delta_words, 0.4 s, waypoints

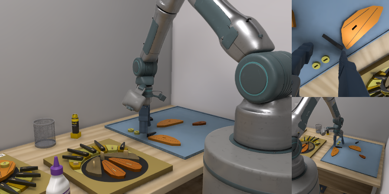R -9 435 1236, -2 99 -11, -14 -11 -98, 72. Base. Camera 472, 0 24 97, 100 0 0

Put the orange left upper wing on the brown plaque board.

R right 37 up 5 away 5 cw 14 B500500500
